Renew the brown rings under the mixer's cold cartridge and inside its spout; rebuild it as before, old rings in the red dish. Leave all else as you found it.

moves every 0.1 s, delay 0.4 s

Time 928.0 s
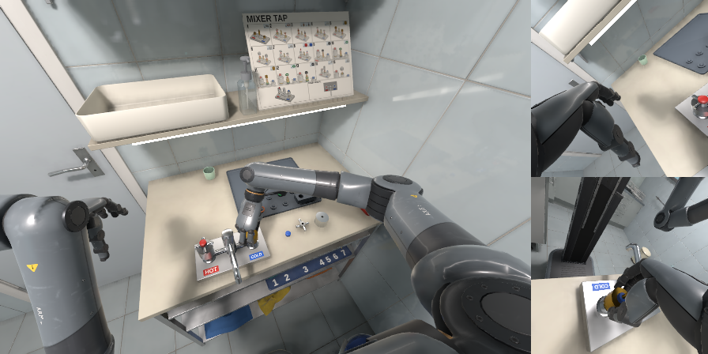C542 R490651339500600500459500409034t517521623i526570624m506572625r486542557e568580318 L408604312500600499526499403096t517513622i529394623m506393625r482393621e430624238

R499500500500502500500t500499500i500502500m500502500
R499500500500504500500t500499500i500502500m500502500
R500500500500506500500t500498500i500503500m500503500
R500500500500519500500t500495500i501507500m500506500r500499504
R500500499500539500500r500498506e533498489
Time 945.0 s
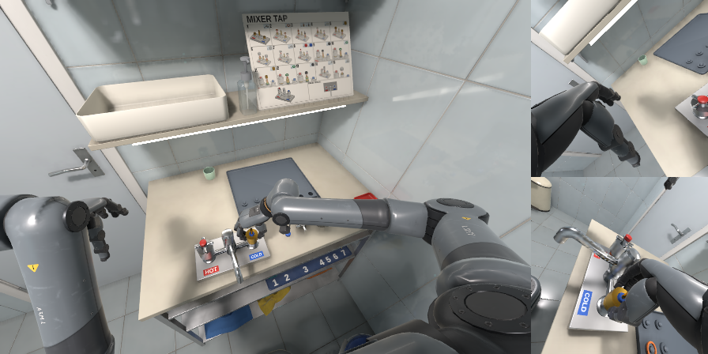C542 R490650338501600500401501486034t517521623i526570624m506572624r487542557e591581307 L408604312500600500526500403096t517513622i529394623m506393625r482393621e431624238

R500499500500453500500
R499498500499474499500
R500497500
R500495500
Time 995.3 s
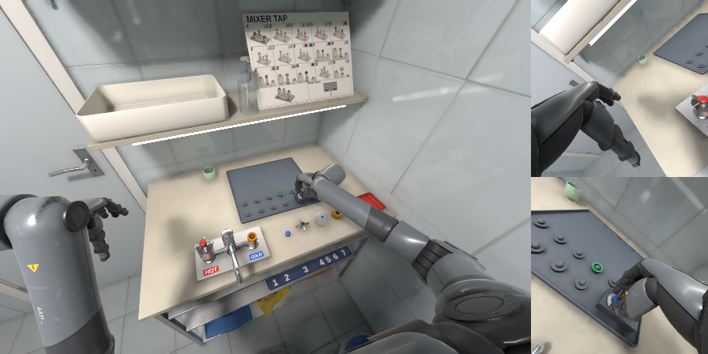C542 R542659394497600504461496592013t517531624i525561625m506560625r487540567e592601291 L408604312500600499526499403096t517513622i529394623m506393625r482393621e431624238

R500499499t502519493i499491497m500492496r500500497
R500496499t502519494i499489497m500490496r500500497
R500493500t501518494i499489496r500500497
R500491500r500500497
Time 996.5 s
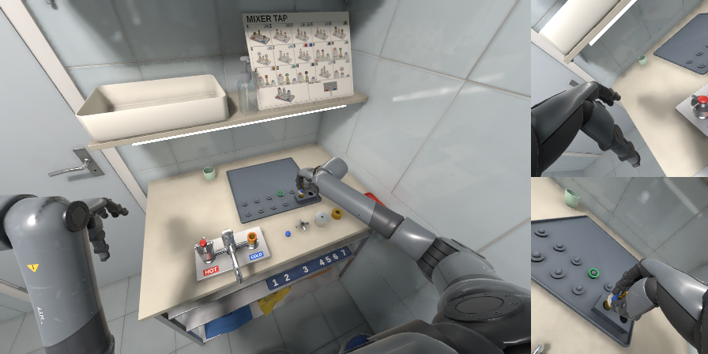C542 R541650393497600504461496592008t517533623i525559625m506558625r487541558e595599290 L408604312500600499526499403096t517513622i529394623m506393625r482393621e430624238

R464487461
R464488462
R465489462
R465488462
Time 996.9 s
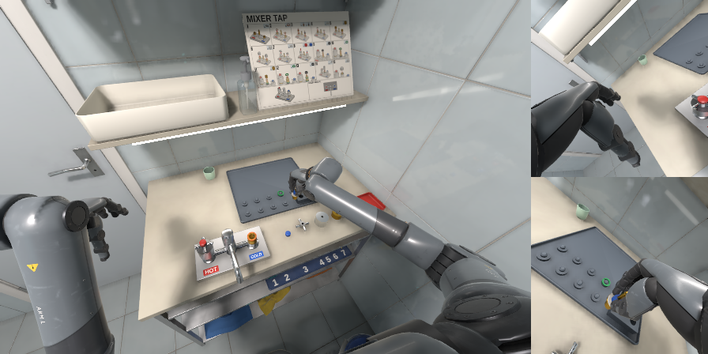C542 R529643380498600504461495592008t517533623i525559625m506558625r487542557e596601285 L408604312500600499526499403096t517513622i529394623m506393625r482393621e430624238

R464487462499499500500
R464487462
R466488464
R469490466
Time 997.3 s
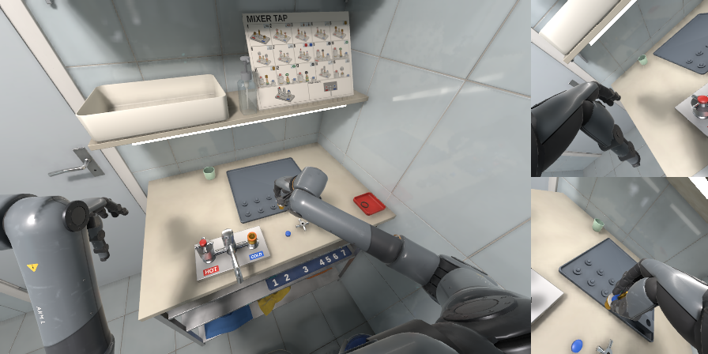C542 R513638363498600504461495592008t517533623i525559625m506558625r487542557e593606283 L408604312500600499526499403096t517513622i529394623m506393625r482393621e430624238

R473493471
R478496477
R486499485
R494500493
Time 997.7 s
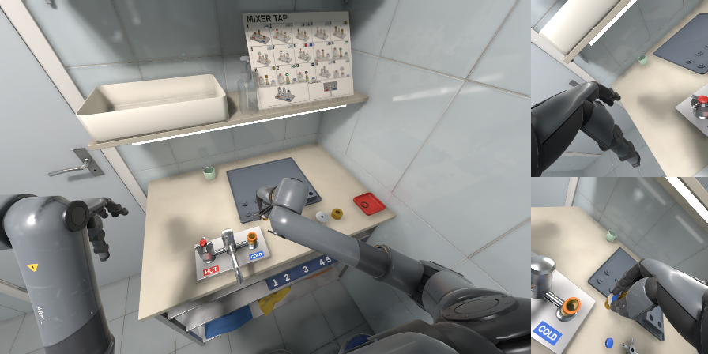C542 R498632347498600504460496592008t517533623i525559625m506558625r487542557e585611284 L408604312500600499526499403096t517513622i529394623m506393625r482393621e431624238

hold
hold
hold
R501507501e504498500
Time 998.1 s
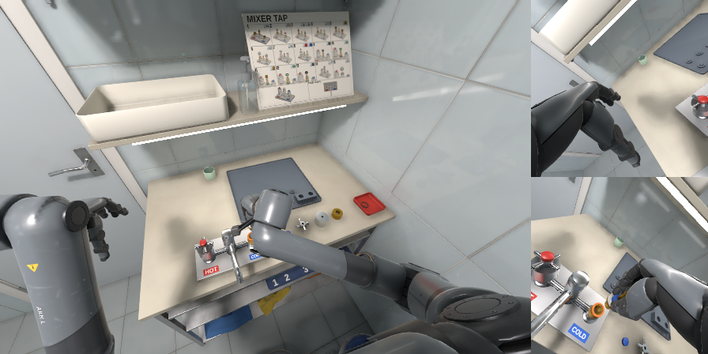C542 R489631338498600504460496592008t517533623i525559625m506558625r487542557e580613284 L408604312500600499526499403096t517513622i529394623m506393625r482393621e431624238

R501513501499500501500
R501515501t503519494r500501499
R500515500
R500515500
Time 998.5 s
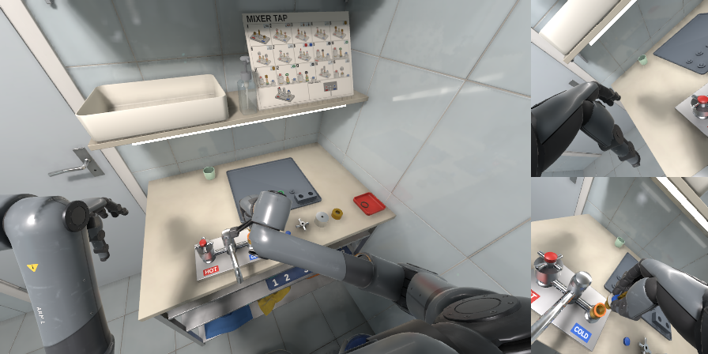C542 R489631338498600504460496592008t517533623i525559625m506558625r487542557e581613284 L408604312500600499526499403096t517513622i529394623m506393625r482393621e430624238

R499514500
R500510500
R500505500
R500502500
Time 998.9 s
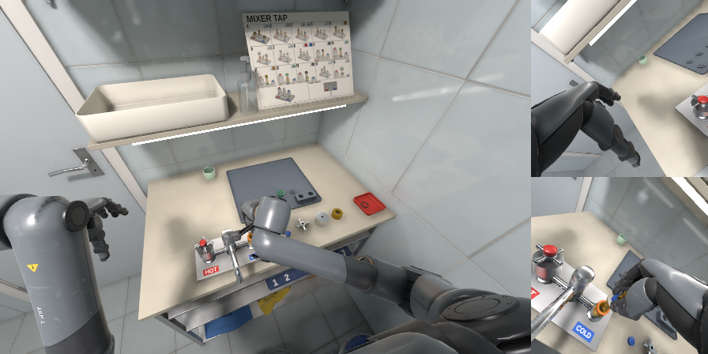C542 R489638339497600503460497592008t517533624i525559625m506558625r486543556e582613282 L408604312500600499526499403096t517513622i529394623m506393625r482393621e430624238

R500501500
R499501500
R499501500
R500501499
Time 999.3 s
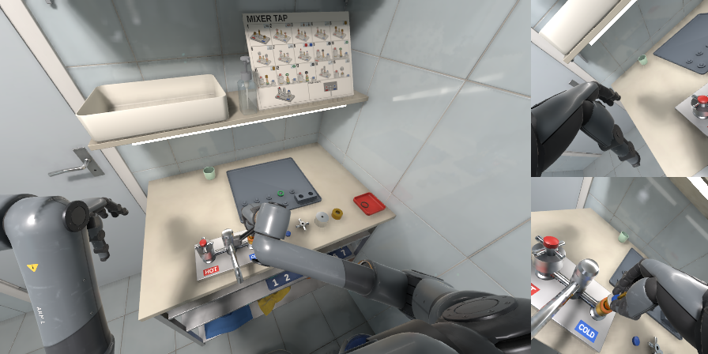C542 R490642339497600503460497592008t517533624i525559625m506558625r486543556e582614281 L408604312500600499526499403096t517513622i529394623m506393625r482393621e430624238

R500502499
R500503500
R501505501
R501506501
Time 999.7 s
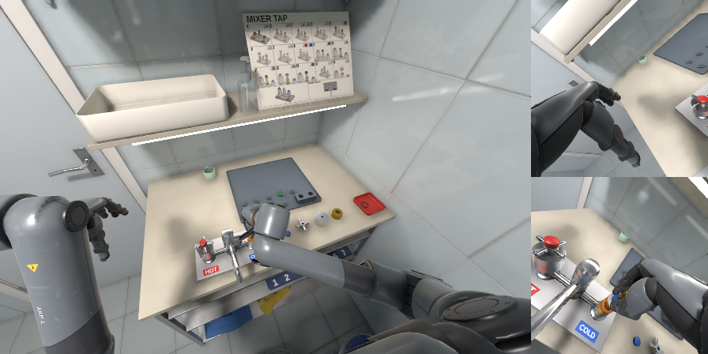C542 R489642339497600503460496592008t517533624i525559625m506558625r486543556e582614281 L408604312500600499526499403096t517513622i529394623m506393625r482393621e430624239

R500506500
R500506500
R501507501
hold
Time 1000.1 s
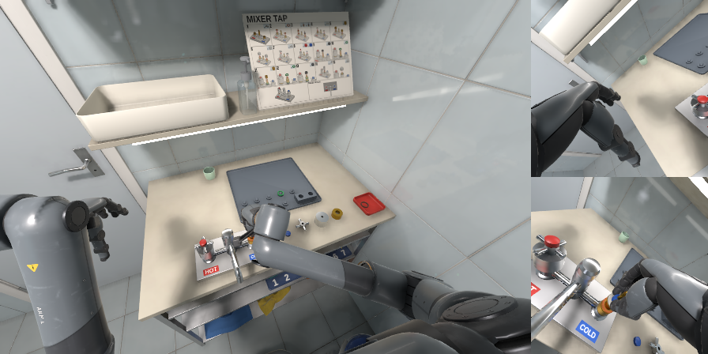C542 R489643339497600503460496592008t517533624i525559624m506558624r486543556e582614280 L408604312500600499526499403096t517513622i529394623m506393625r482393621e430624239

hold
hold
R500506500
R500510500
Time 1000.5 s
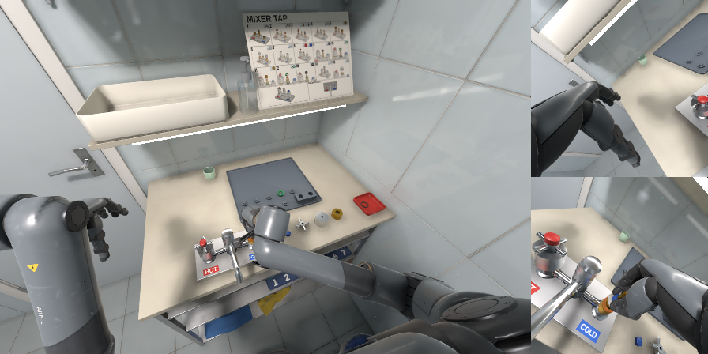C542 R489645339497600503460496592008t517533624i525559624m506558624r486543556e582614280 L408604312500600499526499403096t517513622i529394623m506393625r482393621e430624239

R500510500
R501509501
R501508501
R501508501
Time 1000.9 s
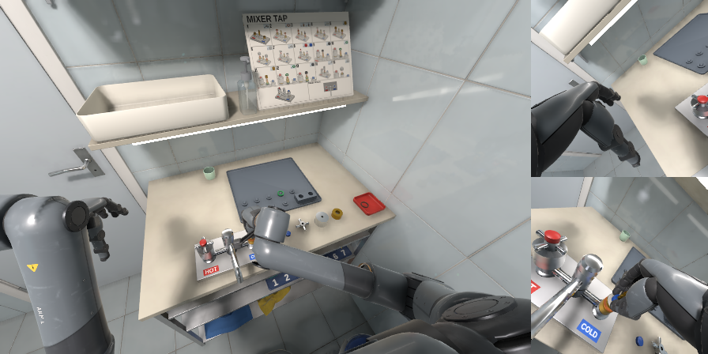C542 R489646339497600503460496591008t517533624i525559624m506558624r486543556e582614280 L408604312500600499526499403096t517513622i529394623m506393625r482393621e430624239

R500508501
hold
Rt502519493i499491497
hold
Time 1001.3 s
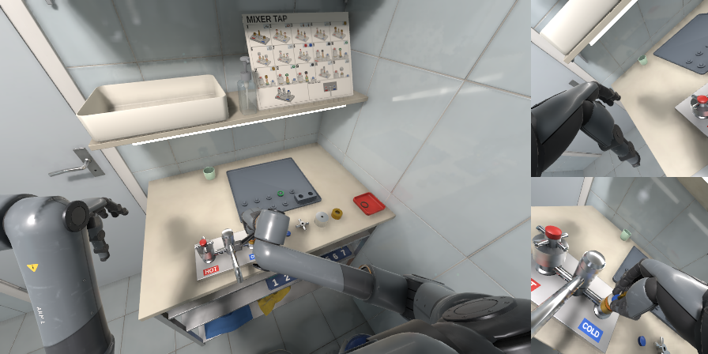C542 R489648339497600503460496591008t517533624i525558624m506558624r486543556e582615279 L408603313500600500526500403096t517513622i529394623m506393625r482393621e430624239

R501508501t501515495i500493498m500494497
Rt500505499i500498499m500498499
Rt500499500i500501500m500501500
Rt500499500i500501500m500501500
Rt500498500i500502500m500502500
Rt500498500i500503500m500503500
Rt500494500i501507500m500507500r500499502
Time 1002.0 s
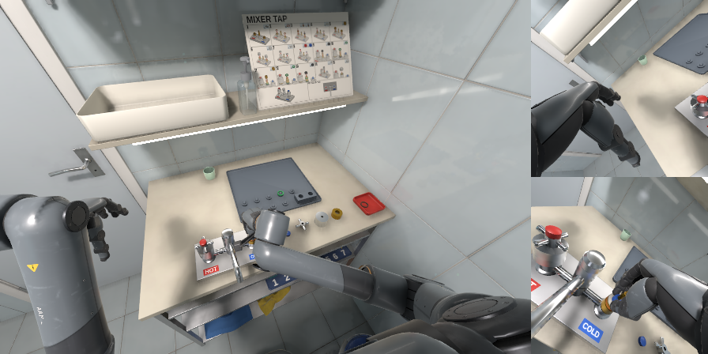C542 R489648339497600503460496591009t517532624i525559624m506558624r486543556e582615279 L408604313500600500526500403096t517513622i529394623m506393625r482393621e430624239

Rt500487501i501514501m500514501r500499505
Rt500486500i501510500m500515501r500499505
Rt500485501m500509501r500499505
Rt500488500i500501500m500501500r500499505
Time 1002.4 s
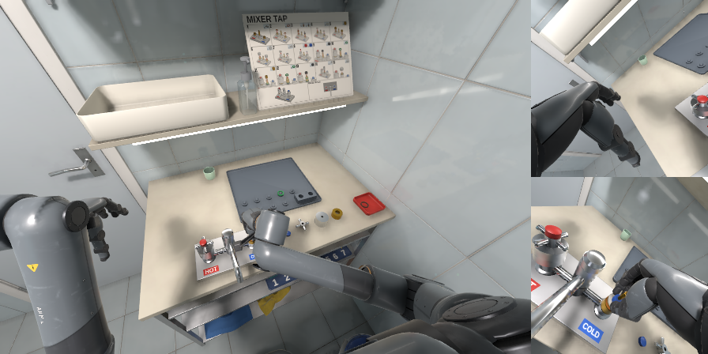C542 R489648339497600503460496591013t517531623i525561624m506560623r486543556e582615279 L408603313500600500526500403096t517513622i529394623m506393625r482393621e430624239

Rt500500501m500497500r500499505
R500498500t500505500
R500490500
R500482500
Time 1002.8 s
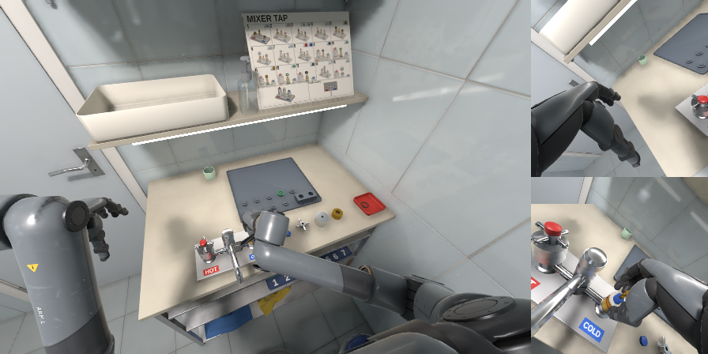C542 R490650338497600502460497592039t517517623i526572624m506575624r487541562e582615278 L408604312500600499526499403096t517513622i529394623m506393625r482393621e431624238

R500479500
R501479500e500495508
R505481501
R511484504
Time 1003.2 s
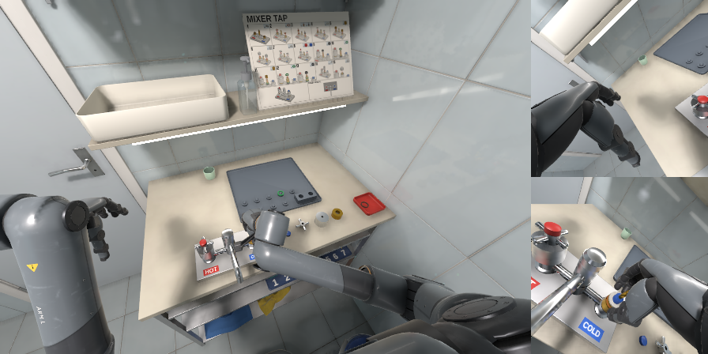C542 R490647339497600503460496592035t517520623i526572625m506572624r487540567e582614279 L408603312500600499526499403096t517513622i529394623m506393625r482393621e430624239

R524492509
R535501514
R543508517
R547511518
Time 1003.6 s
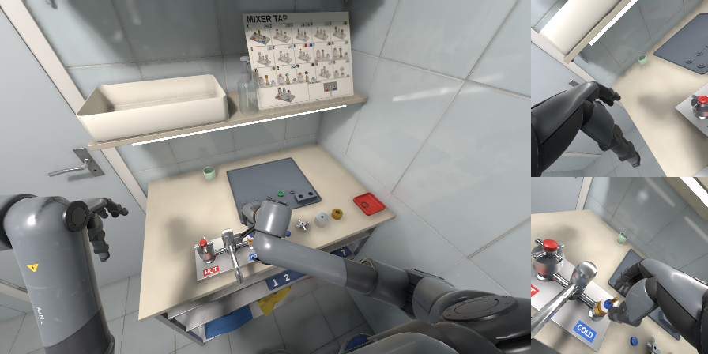C542 R491638339497600503460496592035t517521623i526572625m506572624r487540567e584612281 L408604312500600499526499403096t517513622i529394623m506393625r482393621e431624238

R548512518499500499500
R548512519e528479488
R547513519e526478489
R547513519
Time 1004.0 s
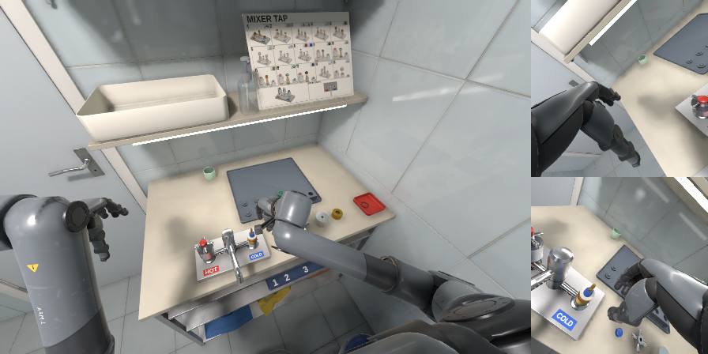C542 R507639345497600502460497592035t517521623i526572625m506572624r487540567e596607275 L408604312500600499526499403096t517513622i529394623m506393625r482393621e431624238

R548512519
R548512519499501499500
R547512519
R547512519
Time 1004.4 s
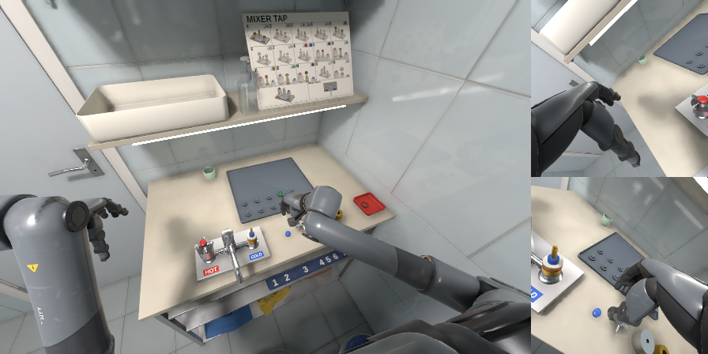C542 R528644353498600501460498591035t517521623i526572625m506572624r487540567e608598270 L408604312500600499526499403096t517513622i529394623m506393625r482393621e431624238

R547512519
R547512518
R544511517
R539510515499500499500
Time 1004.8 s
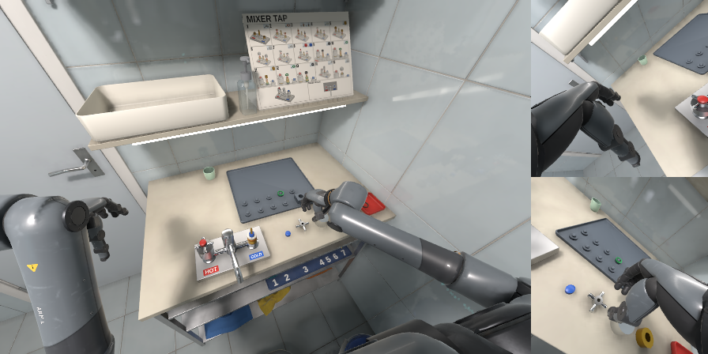C542 R549650362499600500460499592035t517521623i526572625m506572624r487540567e614590268 L408604312500600499526499403096t517513622i529394623m506393625r482393621e430624238

R530510512
R522511509
R512506505
R504502501
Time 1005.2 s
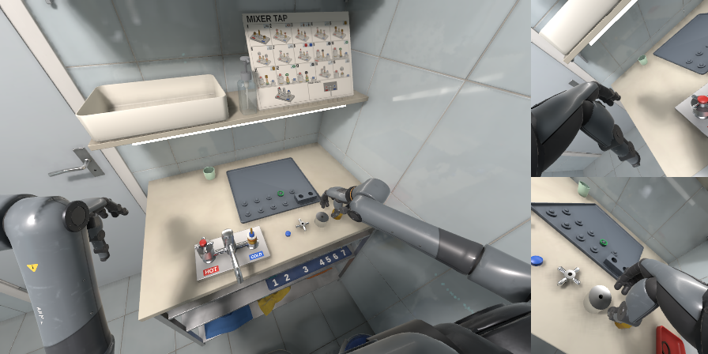C542 R569655369499600500460499592035t517521623i526572625m506572624r487540567e616584269 L408604312500600499526499403096t517513622i529394623m506393625r482393621e430624238

hold
hold
hold
hold
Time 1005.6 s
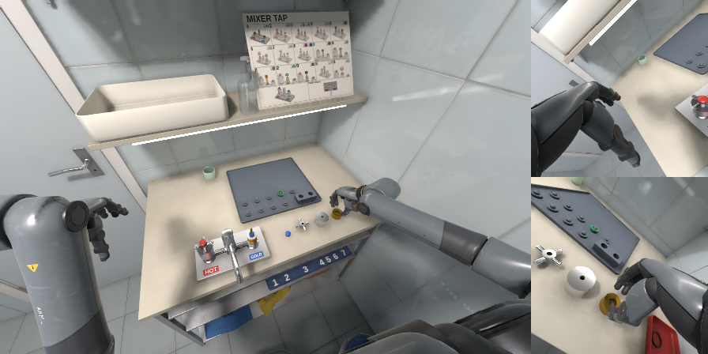C542 R577658372499600499460500592035t517521623i526572625m506572624r487540567e616583270 L408604312500600499526499403096t517513622i529394623m506393625r482393621e430624238

hold
R499500500
hold
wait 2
R500501500t500494500i501507500m500507500
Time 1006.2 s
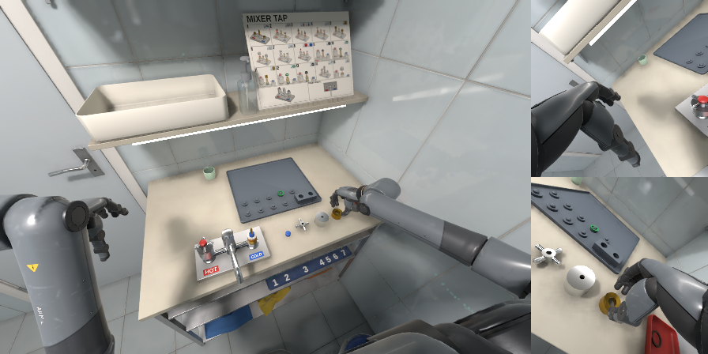C542 R577658372500600500460500592035t517521623i526572625m506572624r487540567e616583270 L408604312500600499526499403096t517513622i529394623m506393625r482393621e430624238

R501503500t500488500i501512500m500512500
R501504501t500488500i501512500m500512500
R500503501
R500503501
R500503501
R500503501
